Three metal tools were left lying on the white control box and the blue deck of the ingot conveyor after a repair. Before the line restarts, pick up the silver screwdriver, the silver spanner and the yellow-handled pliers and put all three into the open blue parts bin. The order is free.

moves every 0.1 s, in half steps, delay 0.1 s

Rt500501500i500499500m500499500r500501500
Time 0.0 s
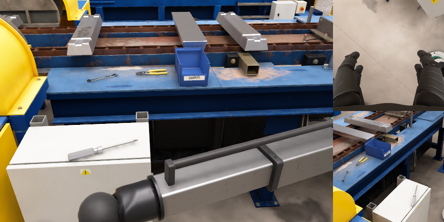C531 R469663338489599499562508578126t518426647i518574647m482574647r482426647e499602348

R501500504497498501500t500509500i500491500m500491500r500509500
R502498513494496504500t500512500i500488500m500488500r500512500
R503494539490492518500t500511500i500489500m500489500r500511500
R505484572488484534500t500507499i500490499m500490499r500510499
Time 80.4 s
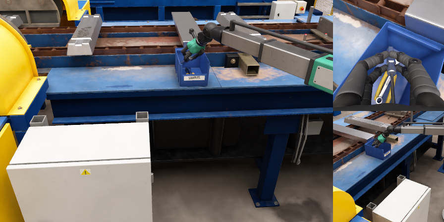C531 R530645632460574555581500558000t518495646i518508646m482521646r482493646e569601578

R501544498e501542498
R500534500e504540495
hold
hold
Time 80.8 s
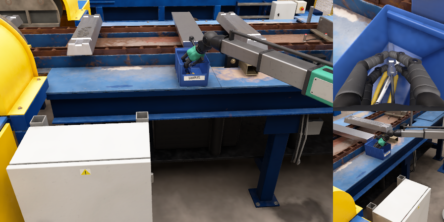C531 R530653632460572556581500558000t518495646i518508646m482521646r482493646e569609577

hold
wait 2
Rt500500499i500498499m500497499r500503499
Rt500491500i500507500m500499500r500495500
Rt500481501i500517501m500503501r500485501
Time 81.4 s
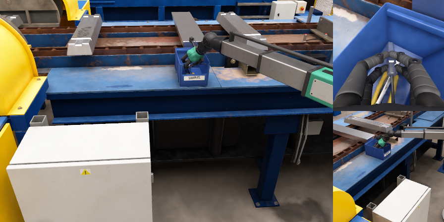C531 R530653632460572556581500558000t518494646i518508646m482521646r482493646e569609577

Rt500479501i500520501m500505501r500482501
Rt500486500i500514500r500485500
Rm500503500r500492500
Rt500499500i500502500
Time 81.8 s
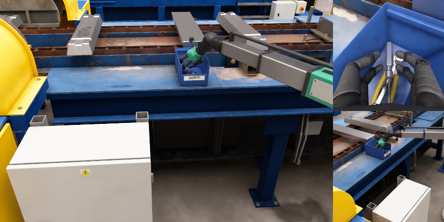C531 R530653632460572556581500558038t518473647i518526647m482525647r482476647e569609577

Rt500501500
hold
Ri500499500
hold
Rt500501500
Ri500499500
R500498500
R500486500e500486500
R500470500e500468500
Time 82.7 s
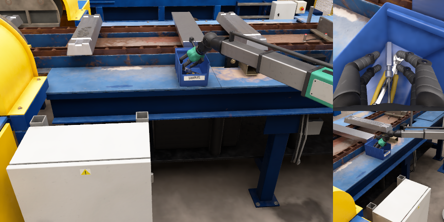C531 R530652632460572556581500558036t518474646i518526647m482526647r482474647e569608577

R500454500e501460498
R500446500e504458495
R500446500e504456495
R500450500e501458498
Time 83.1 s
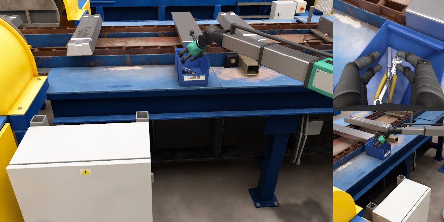C531 R530642632459571557581500558036t518474646i518526647m482526647r482474647e570598576

R500450500e501458498
R500450500e501458498
R500454500e500458500
R500464500e496458505
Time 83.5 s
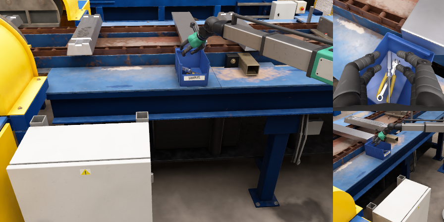C531 R530632632459571557581500558036t518474646i518526647m482526647r482474647e570588577

R500480500e497476503
R500496500
hold
hold
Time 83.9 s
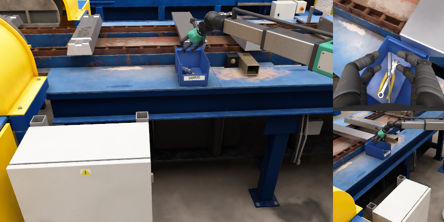C531 R530629632460572556581500558036t518474646i518526647m482526647r482474647e569585577

hold
R504500495t500494500i500506500m500506500r500494500
R508498488502500501500t500486500i500514500m500514500r500486500
R521492471506500502500t500484500i500516500m500516500r500484500
R534488450507500505500
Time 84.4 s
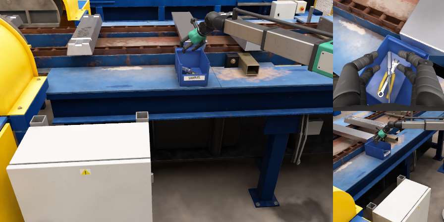C531 R531629630459572557581500558054t518464647i518535647m482534647r482466647e572585573

R545484433508500507500
R552482423510500508500t500499500
R556480418511500506500
R559480417513500506500
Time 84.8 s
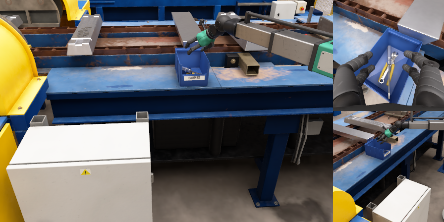C531 R542625615456565562581500558070t518457647i518543647m482543647r482457647e585585554

R558478419510500508500
R555480422510500508500
R547482432508500507500
R538486445507500505500
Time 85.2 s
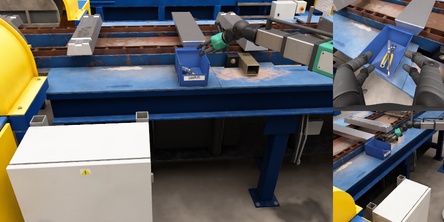C531 R555620597453558567581500558070t518457647i518543647m482543647r482457647e599585534

R524490466506500502500
R510496482
R502500494
R500500500
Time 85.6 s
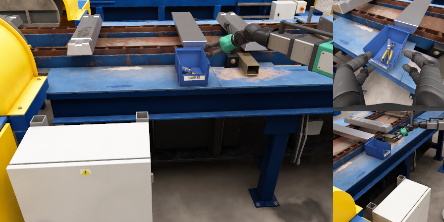C531 R559619590452555568581499558070t518457647i518543647m482543647r482457647e603585528

hold
hold
hold
hold
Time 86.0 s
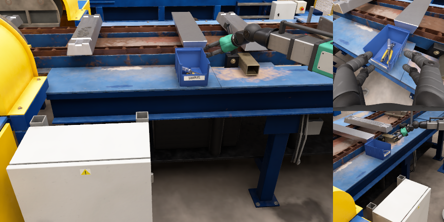C531 R559619590452555568581499558070t518457647i518543647m482543647r482457647e603585528

hold
hold
hold
hold
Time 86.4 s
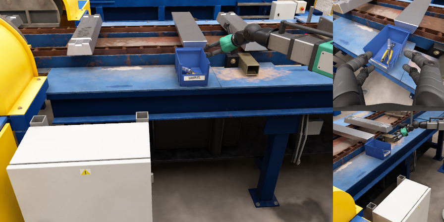C531 R559619590452555568581499558070t518457647i518543647m482543647r482457647e603585528

done
